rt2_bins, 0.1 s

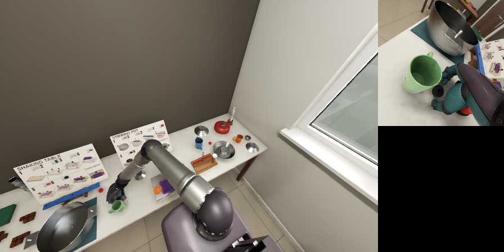R 470 434 17, -1 0 -100, 5 100 0, 44, tips 15 18 125, 24 76 126, 7 77 125, -10 40 66, -21 39 59. Base. Camera 16 119 990, 63 -32 -71, -46 -89 0

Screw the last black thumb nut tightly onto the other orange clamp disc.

0 128 128 128 128 128 128 165 128 130 128 128 126 128 128 126 128 128 128 128 128 128 128 128 128 128
